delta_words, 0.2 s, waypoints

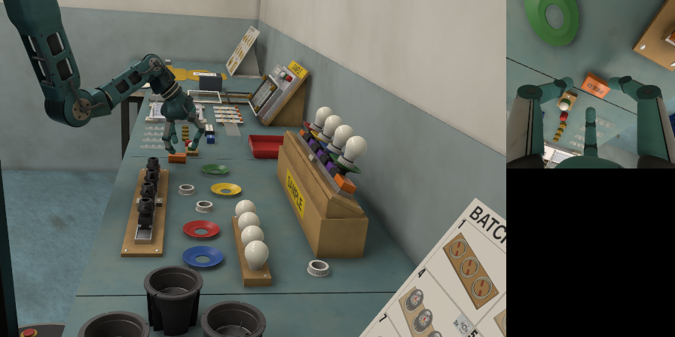R -182 459 1420, 6 99 16, -100 7 -3, 62, tips 0 -39 153, 34 19 152, -34 19 152. Base. Camera 1318, 2 34 94, 100 -7 0

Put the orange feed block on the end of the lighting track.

R left 1 down 8 away 5 tipaway 0t500501500i500500500m501500500 B500500500
